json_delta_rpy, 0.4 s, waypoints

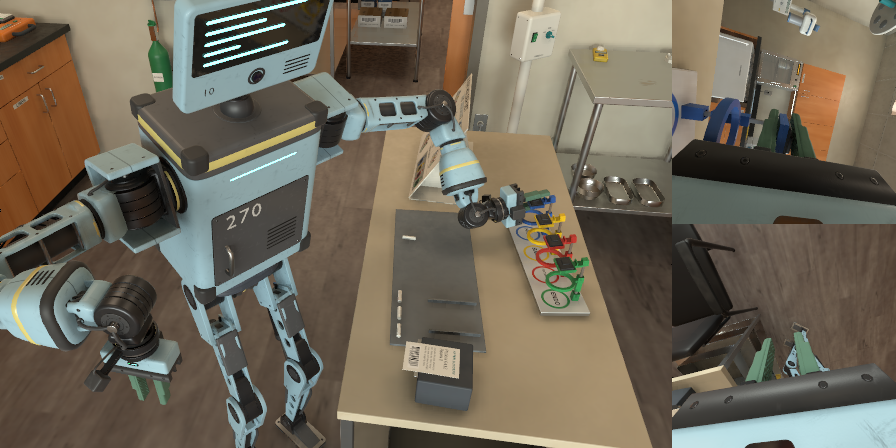R 334 -403 205, 0 -2 -100, -80 -59 1, 29. L 406 713 133, 49 86 15, -10 -11 99, 17. Base. Camera 968 -537 992, -60 52 -60, 66 75 -1

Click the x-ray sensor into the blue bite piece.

{"right": {"position": {"x": 0.3, "y": 0.2, "z": -0.2}}, "left": {"position": {"x": -0.5, "y": 0.2, "z": -1.1}, "rotation": {"roll": -0.2, "pitch": 0.1, "yaw": 0.0}, "grip": 0.30}, "base": {"forward": -0.1, "left": 0.1, "turn_left": 0.0}}
